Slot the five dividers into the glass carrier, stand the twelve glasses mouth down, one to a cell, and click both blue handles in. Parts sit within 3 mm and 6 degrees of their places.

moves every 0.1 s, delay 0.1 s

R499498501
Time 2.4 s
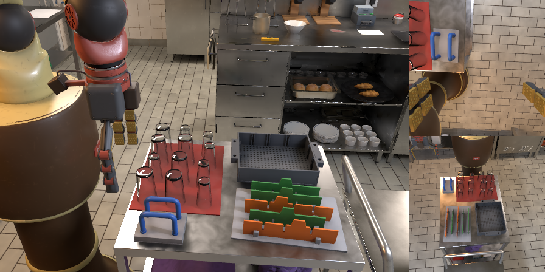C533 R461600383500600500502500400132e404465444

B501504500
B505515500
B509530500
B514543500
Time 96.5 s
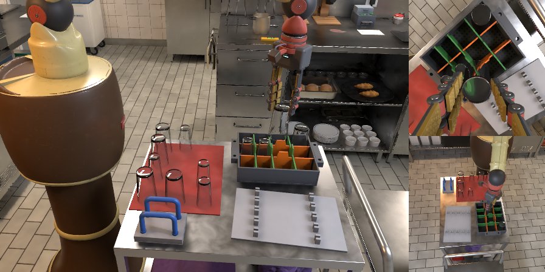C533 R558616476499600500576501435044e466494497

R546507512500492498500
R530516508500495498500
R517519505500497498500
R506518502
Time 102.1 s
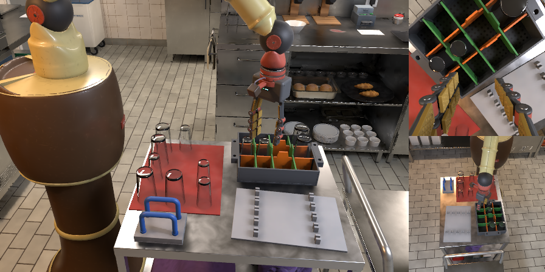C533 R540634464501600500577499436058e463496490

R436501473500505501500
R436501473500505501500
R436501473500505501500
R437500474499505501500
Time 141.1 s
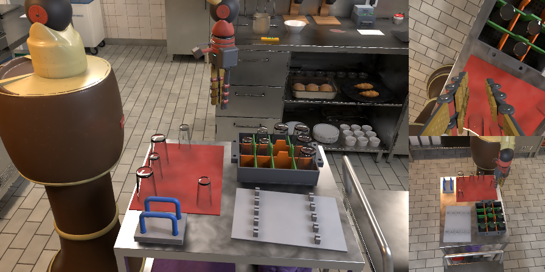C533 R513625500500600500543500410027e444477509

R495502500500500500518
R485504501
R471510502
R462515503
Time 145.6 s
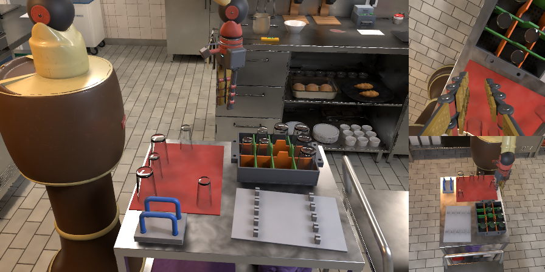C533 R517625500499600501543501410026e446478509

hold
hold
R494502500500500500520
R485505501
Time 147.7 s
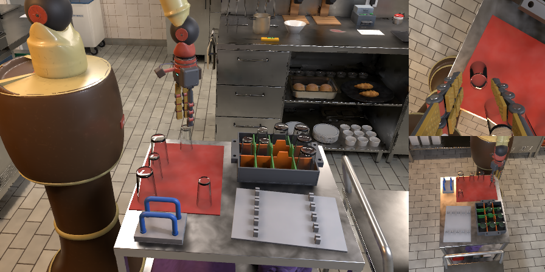C533 R485642502500600500543500410046e440478509

R499516498
R499510499500500500481
R499505500
R499502500
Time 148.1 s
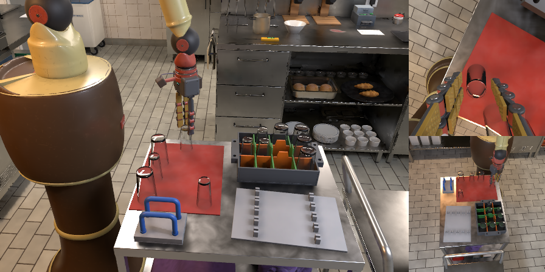C533 R486649502500600500543500409046e445483508

R499500500
hold
hold
hold
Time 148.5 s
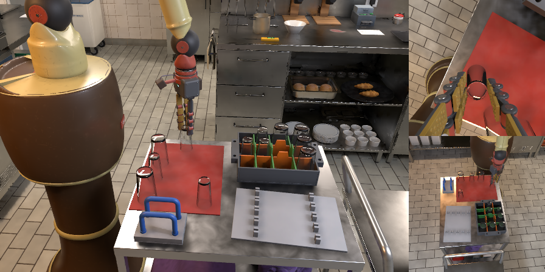C533 R486650502500600499543499410032e446484508

R499499499500500500493
hold
hold
R499491500
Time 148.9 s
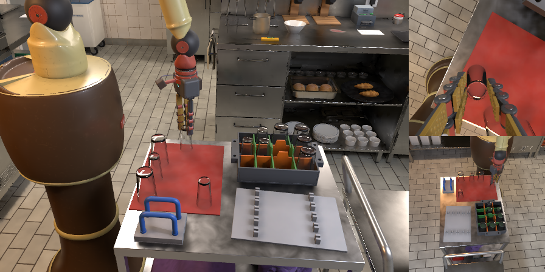C533 R486650502500600500543500410031e446484508

R499481500
R502466499500500500504
R507456499
R522456498
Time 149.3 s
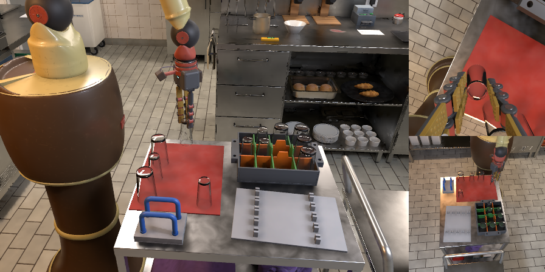C533 R486641502500600499543499410031e441479509

R538464498
R555475497
R566482496
R568486496
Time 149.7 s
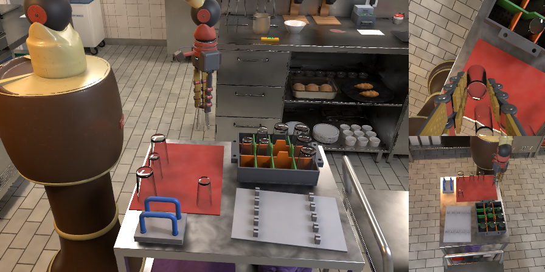C533 R503628501499600499543500409031e439475510

R565486496
R554492496
R544500497
R528513498
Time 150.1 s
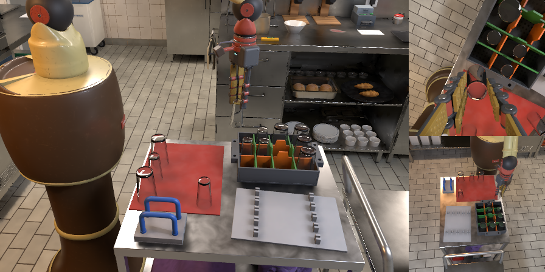C533 R529624499499600500543500410031e452481509

R516520499
R506519499
R501512499
R498506499
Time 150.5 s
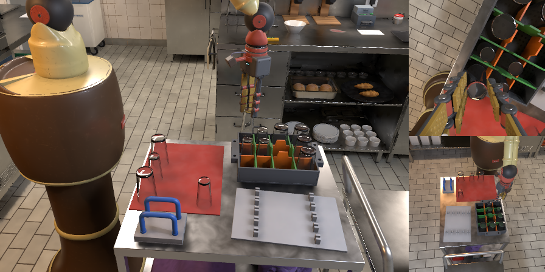C533 R536632499499600500543500410031e460488508

R497504500
hold
hold
hold
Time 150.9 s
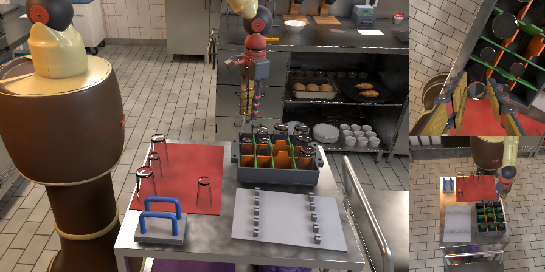C533 R536634499500600500543500410031e461490508

hold
R498499500
R498501499
R498503499
R499505500
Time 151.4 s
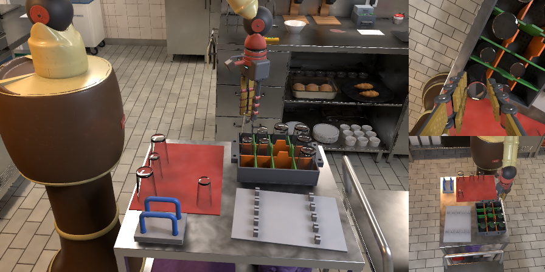C533 R536634499500600500543500410031e461490508

R499510500
R499514500
R498518500
R499518500
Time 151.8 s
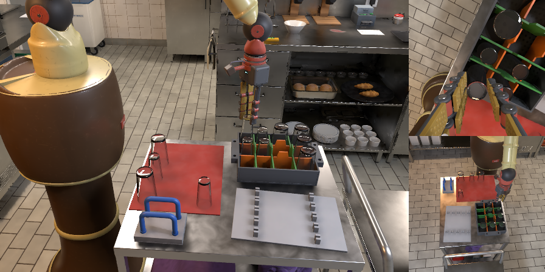C533 R536639499500600500543500410031e463493508

R499518500500500499500
R499516499
R498512500
R499506500
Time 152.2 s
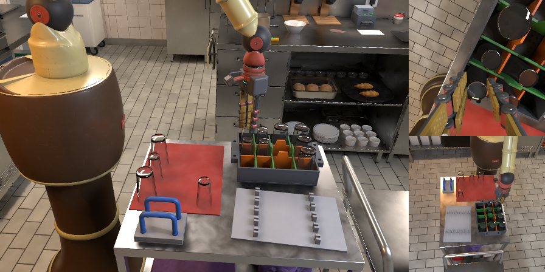C533 R536647499500600500543500410031e467497507

R498501500
hold
hold
hold
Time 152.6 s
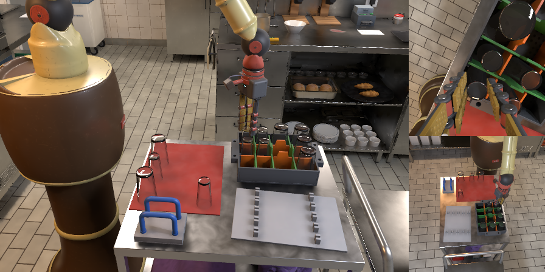C533 R536649499500600499543499410031e467498507

R499500500500500500514
R499499500500500500508
hold
hold
hold
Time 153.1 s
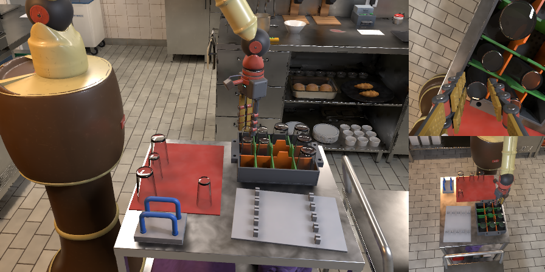C533 R536649499500600499543499410039e467499507

hold
hold
R498491499
R498483499
R493472498500498500500
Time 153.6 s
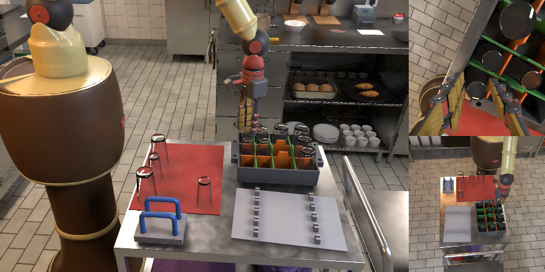C533 R535648499500600499543499410040e467498507

R485468497500495500518
R470474493500491500500
R456485489500487500500
R444495486501483501500
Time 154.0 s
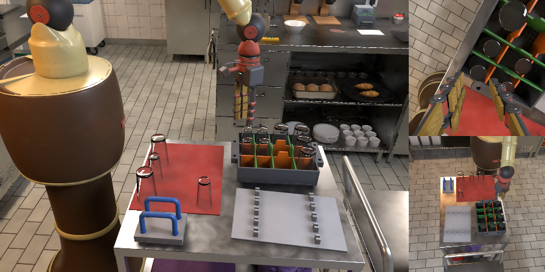C533 R530637498501600499549499413040e459489507

R438498484500480501500
R434500484500479501500
R433499484500480501500
R434499485500480501500
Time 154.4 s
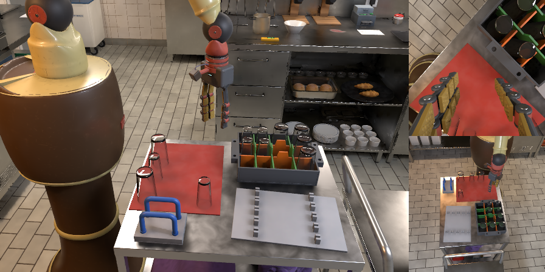C533 R505636492501600500570499429058e446481504

R435499485500480501500
R440499486500481501500
R447499487499483501500
R459499490499487501500
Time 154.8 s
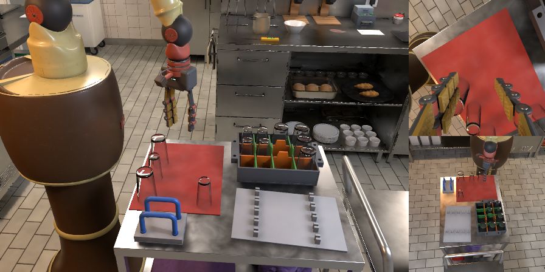C533 R479636485501600501587499451058e432474501

R470499493499491501500
R481499495500494501500
R487499497500496501500
R493499498
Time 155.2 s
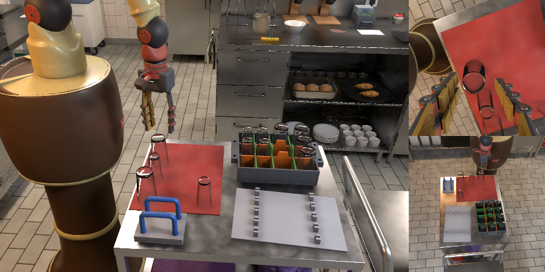C533 R466636482501600500593499464058e425472499

R495499499499499500500
R496499500
hold
hold
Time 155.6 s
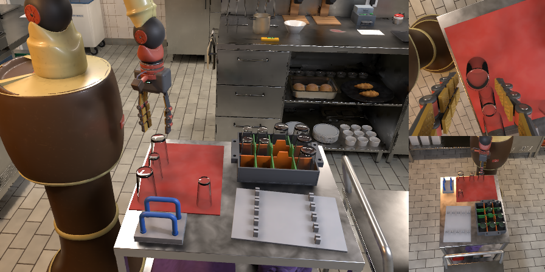C533 R464637481501600500594499466058e424472499

hold
hold
hold
R500504500
R501510500
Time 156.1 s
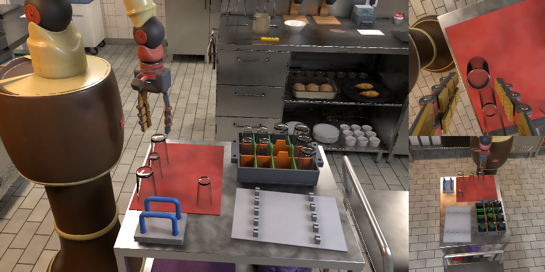C533 R464637481501600500594499466058e424472499

R501517500
R502519500500500500500
R500516500
R499511500500500500481
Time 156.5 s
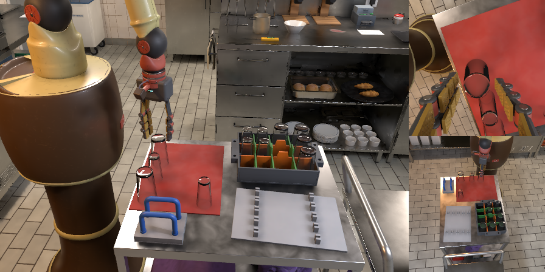C533 R465644481500600500594500466058e430476497

R499505500
R499502501
hold
hold
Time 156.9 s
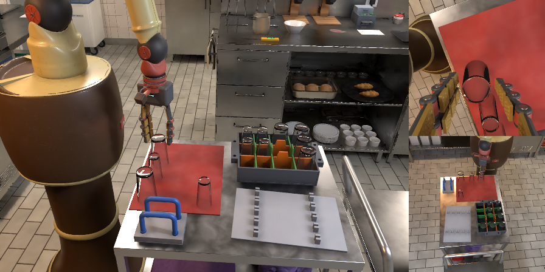C533 R465647482500600500594500466055e433479496

R499499500
hold
hold
R499499500500500500492
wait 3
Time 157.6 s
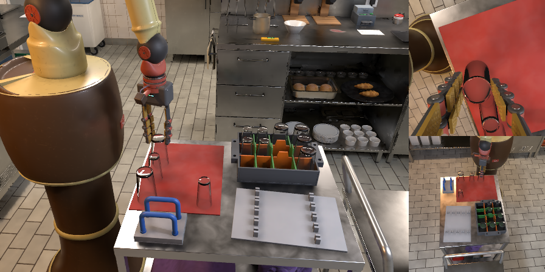C533 R465647482500600500594500466044e433479496

R499492500
R499483500
R502467500500499500500
R505456500500497500500
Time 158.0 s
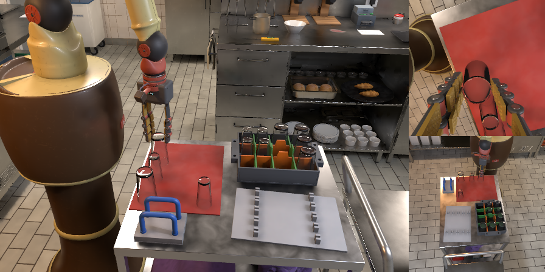C533 R465644481500600500594500466044e431477497

R517456500500493500500
R532465501500488500500
R550476500501483500500
R562483500501479500500
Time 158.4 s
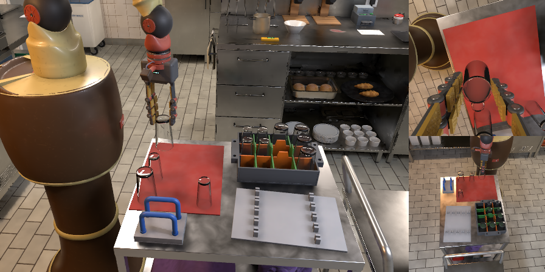C533 R471628482500600499597500475044e423469502

R567486499500477500500
R566486500500476499500
R564485500500476499500
R563485500500476498500
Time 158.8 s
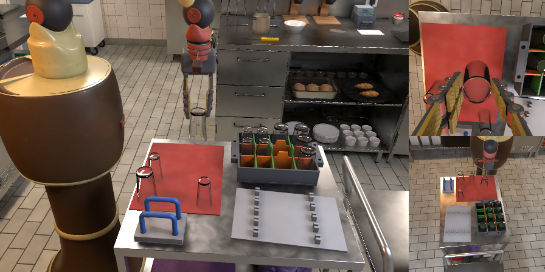C533 R498623481499600500600501507044e435472502

R564485501500476498500
R565486501500476499500
R567486500500477499500
R566487500500477499500
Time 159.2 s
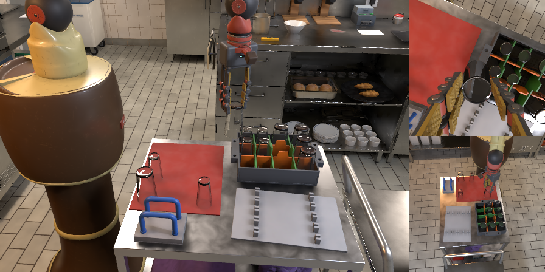C533 R525617482499600500592501540044e448479501

R561488500501478498500
R554492501500480498500
R541503500500484498500
R529515500500489499504
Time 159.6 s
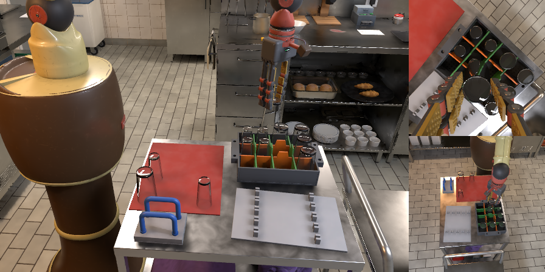C533 R551613482499600500575501566044e463489500

R515524500500494499500
R506524500
R499519501
R497511501
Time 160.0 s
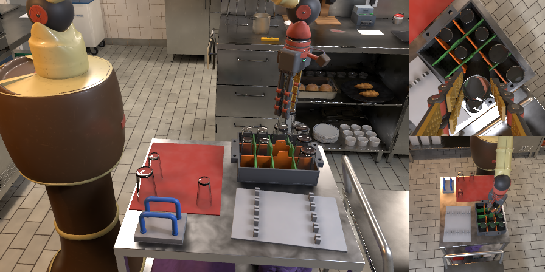C533 R560622482499600500567500574043e471498500

R498506501
R498503500
R499501500
hold
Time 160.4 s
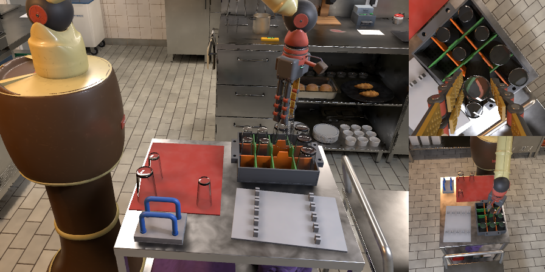C533 R560626482500600500567500574043e472500499

hold
hold
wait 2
R498498501
hold
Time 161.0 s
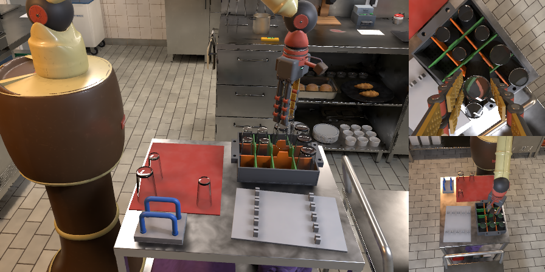C533 R560626482500600500567500574043e472500499

hold
R499497501
hold
R498498501
R497499501
R496499500
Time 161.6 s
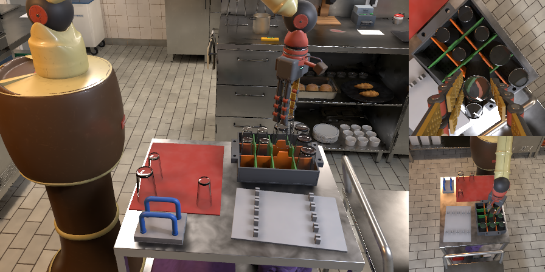C533 R560626482500600500567500574043e472500500

R497500500
R498501500
R498502501
R499503501
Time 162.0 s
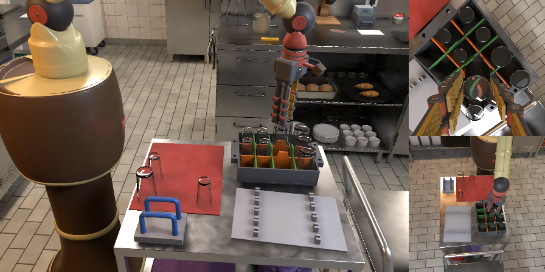C533 R559627482500600500567500574043e472500499

R499508500
R499512500
R498516500
R498517501
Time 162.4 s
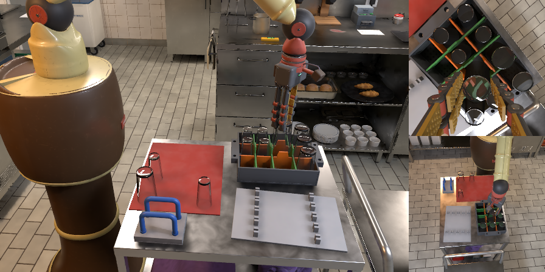C533 R559632482500600500567500574043e473502499

R498518501
R499517501
R499517500
R499516500
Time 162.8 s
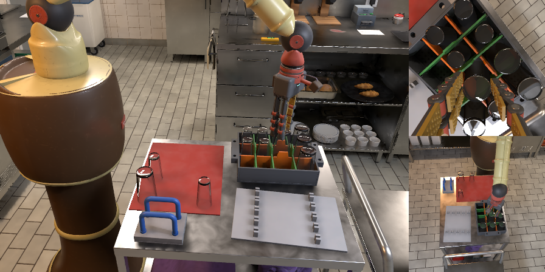C533 R559640482500600500567500574043e475506499

R499511500
R499505500
hold
R498500501
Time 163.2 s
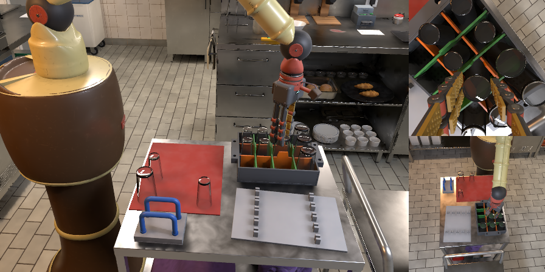C533 R559644482500600500567500574043e477510498

hold
hold
R498500501500500500515
R498499501500500500507
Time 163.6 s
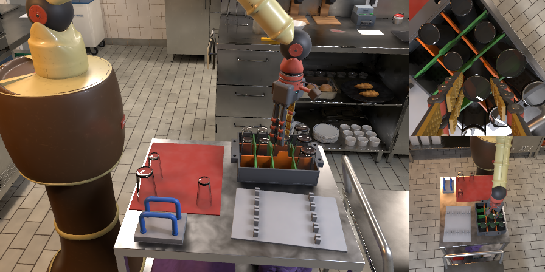C533 R559644482500600500567500574043e477510498

hold
hold
hold
hold
hold
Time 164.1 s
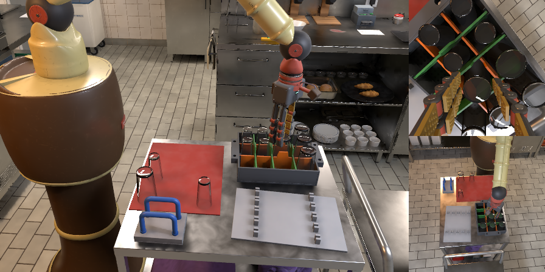C533 R559645482500600500567500574050e477510498

hold
R499491500
R498482499
R494472496
R487469492500502500495
